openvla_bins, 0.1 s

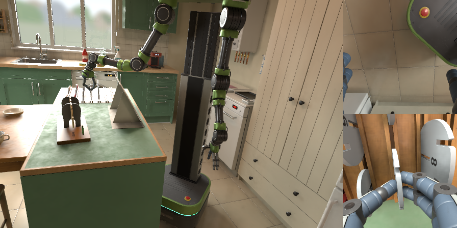R -629 -198 1688, 4 92 38, 95 -16 29, 0, tips 0 -10 144, 12 7 146, -12 7 146. L 280 335 1493, -8 96 25, -15 -26 95, 126, tips 0 75 145, 12 -74 147, -12 -74 147. Base. Camera 1427, 9 -93 -34

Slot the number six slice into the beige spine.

129 122 125 128 127 128 0 128 128 128 128 128 128 128 128 128 128 128 128 128 128 128 255 128 128 128 128 128 128 128 128 128 128 128 128
